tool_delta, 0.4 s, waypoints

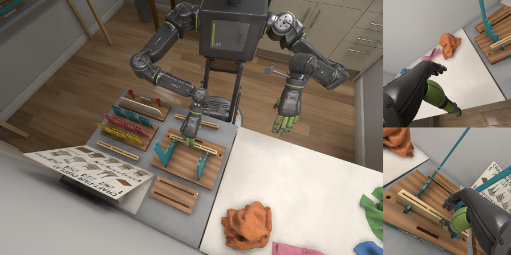R -22 776 338, -7 99 -16, -37 -17 -91, 29, tips 14 25 124, 24 69 125, 6 69 125, -10 40 66, -21 39 59. L 325 641 375, 0 100 0, 21 0 98, 96, tips 15 12 123, 21 -106 124, 4 -106 125, -13 -107 122, -28 -104 102. Base. Camera 876, -3 88 47, 100 3 0

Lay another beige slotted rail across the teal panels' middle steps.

R478432488506501496501t500500500i500501500m500500500r500500499l500500500 L500500500500500500500 B500500500
